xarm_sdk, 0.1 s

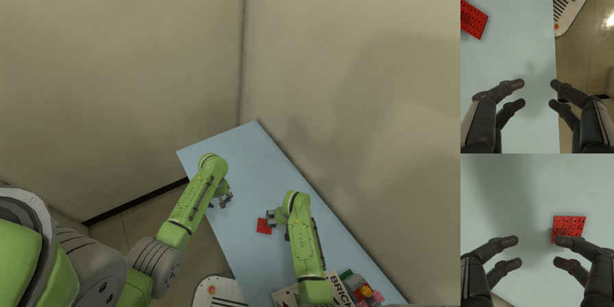R 408 -152 58, 8 -1 -100, -3 100 -1, 51, tips 18 -35 136, 18 32 132, -18 32 133, -18 -32 132. L 433 125 127, 0 0 -100, -49 87 0, 40, tips 19 28 146, 18 -28 146, -18 -27 146, -18 28 146. Base. Camera 104 12 936, 57 10 -81, 17 -99 0
right.set_servo_cartesian([407.7, -152.1, 57.6, -179.4, 4.7, -178.3])
right.set_gripper_position(341)
right.move_thumb(18.4, -34.7, 136.4)
right.move_index(18.4, 31.9, 132.4)
right.move_middle(-18.4, 32.1, 132.7)
right.move_ring(-18.4, -31.8, 132.5)
left.set_servo_cartesian([433.2, 125.0, 126.9, -180.0, -0.2, -150.5])
left.set_gripper_position(267)
left.move_thumb(18.8, 27.5, 146.2)
left.move_index(18.4, -28.1, 146.3)
left.move_middle(-18.4, -27.4, 146.4)
left.move_ring(-18.4, 27.6, 146.2)
base.move(0.0, 0.0, 0.0)

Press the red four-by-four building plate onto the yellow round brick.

right.set_servo_cartesian([414.3, -110.7, 48.8, -180.0, 5.0, -181.0])
right.set_gripper_position(351)
right.move_thumb(18.4, -34.2, 134.2)
right.move_index(18.4, 33.5, 133.3)
right.move_middle(-18.4, 34.2, 133.4)
right.move_ring(-18.4, -34.2, 133.4)
left.set_servo_cartesian([433.4, 125.2, 126.8, -180.0, -0.2, -150.5])
left.move_thumb(18.8, 27.6, 146.2)
left.move_index(18.4, -28.6, 146.3)
left.move_middle(-18.4, -27.4, 146.3)
left.move_ring(-18.4, 27.8, 146.2)
base.move(-0.1, 0.1, 0.0)
